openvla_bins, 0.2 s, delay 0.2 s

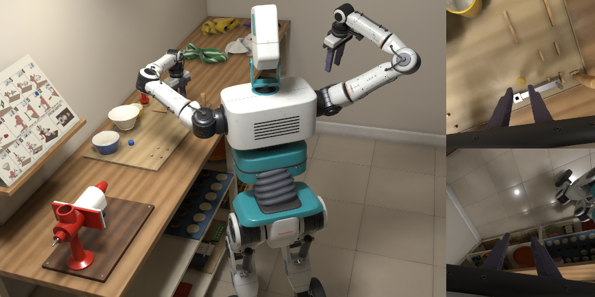R 452 -344 2119, 0 63 78, -73 53 -43, 48. L -198 -192 2404, 7 83 56, 61 -48 64, 34. Base. Camera 1264, -7 -82 -56

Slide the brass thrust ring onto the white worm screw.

128 128 128 128 128 128 96 128 132 131 128 128 128 68 128 128 128
